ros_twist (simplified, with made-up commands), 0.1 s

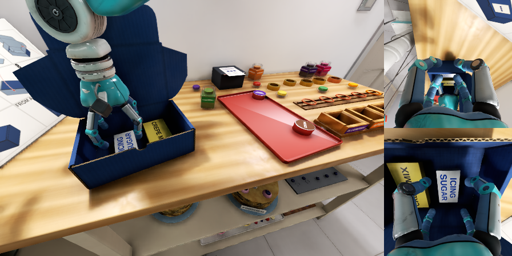R 456 24 64, 1 1 -100, 67 74 1, 84, tips 0 -49 123, 48 0 123, 0 48 123, -48 0 123. L 444 215 162, 0 -22 -98, 67 72 -16, 36, tips 0 25 123, 24 0 123, 0 -25 123, -24 0 123. Base. Head -23 39. Camera 155 -33 275, 72 -30 -63, -39 -92 0

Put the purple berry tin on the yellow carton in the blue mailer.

right_twist: {linear: {x: 0.004, y: -0.017, z: 0.136}, angular: {x: 0.00, y: 0.00, z: 0.00}}
right_gripper: {position: 0.084}
right_thumb: {thumb_x: 0.000, thumb_y: 0.000, thumb_z: 0.000}
right_index: {index_x: 0.000, index_y: 0.000, index_z: 0.000}
right_middle: {middle_x: 0.000, middle_y: 0.000, middle_z: 0.000}
right_ring: {ring_x: 0.000, ring_y: 0.000, ring_z: 0.000}
left_twist: {linear: {x: 0.000, y: 0.000, z: 0.000}, angular: {x: 0.00, y: 0.00, z: 0.00}}
left_gripper: {position: 0.036}
left_thumb: {thumb_x: 0.000, thumb_y: 0.000, thumb_z: 0.000}
left_index: {index_x: 0.000, index_y: 0.000, index_z: 0.000}
left_middle: {middle_x: 0.000, middle_y: 0.000, middle_z: 0.000}
left_ring: {ring_x: 0.000, ring_y: 0.000, ring_z: 0.000}
cmd_vel: {linear: {x: 0.000, y: 0.000}, angular: {z: 0.00}}
head: {pan: 0.00, tilt: 0.00}
